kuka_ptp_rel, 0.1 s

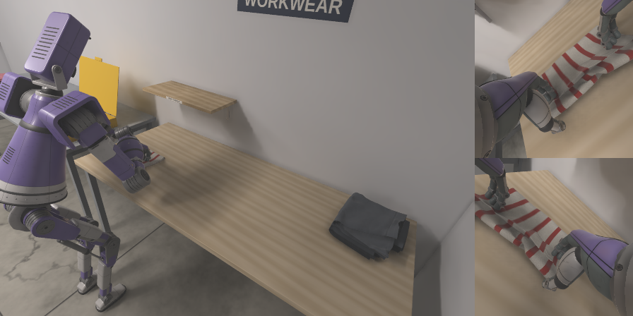R joints 41 29 -49 129 10 -97 52, 375 -66 833, -13 -1 -99, 99 8 -13, 56, tips 15 11 125, 21 82 125, 4 82 125, -12 83 122. L joints 79 55 -89 130 29 -72 73, 384 134 830, -14 3 -99, -97 19 14, 56, tips 15 -11 124, 21 -82 125, 4 -82 125, -13 -83 122. Torso joints 445. Base. Camera -371 -1121 1639, 74 42 -53, 53 -85 7

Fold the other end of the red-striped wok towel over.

R: PTP_REL {A1 -0.44, A2 0.07, A3 -0.22, A4 0.85, A5 -0.29, A6 -0.64, A7 0.28}
R: GRIP(55.5)
L: PTP_REL {A1 -0.45, A2 0.39, A3 -0.07, A4 0.99, A5 -0.62, A6 -0.44, A7 0.45}
L: GRIP(56.1)
